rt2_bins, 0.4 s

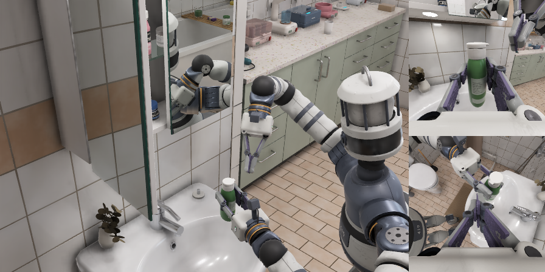R 374 -15 281, 19 62 -76, 96 -29 0, 0. L 437 39 224, 41 -91 5, -91 -41 0, 36. Camera 522 1049 999, -2 -86 -50, -100 2 0

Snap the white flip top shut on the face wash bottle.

0 121 104 132 128 128 128 254 143 124 158 127 127 147 199
